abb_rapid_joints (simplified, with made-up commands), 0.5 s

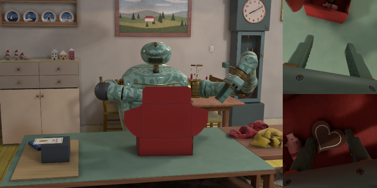R joints 115 17 -97 95 113 -101 121, 572 -31 24, 26 -6 -96, -19 -98 0, 52. L joints 112 40 -58 72 163 -132 -3, 585 222 234, -3 -59 -81, -100 8 -2, 56. Torso joints 168. Base. Camera 2117 -384 545, -97 16 -18, 16 99 1
T_ROB_R: MoveAbsJ [115.2,17.0,-97.1,94.5,113.4,-101.2,120.6], v10, fine, tool0;
T_ROB_R: g_MoveTo 52.2;
T_ROB_L: MoveAbsJ [112.1,40.1,-58.0,71.5,162.6,-131.8,-2.6], v10, fine, tool0;
T_ROB_L: g_MoveTo 56.2;
Set_torso [167.7];
Set_base [0.0,0.0,0.0];

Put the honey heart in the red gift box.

T_ROB_R: MoveAbsJ [115.3,17.0,-97.3,94.7,113.3,-101.1,121.2], v10, fine, tool0;
T_ROB_R: g_MoveTo 64.2;
Set_base [-0.1,0.1,0.0];
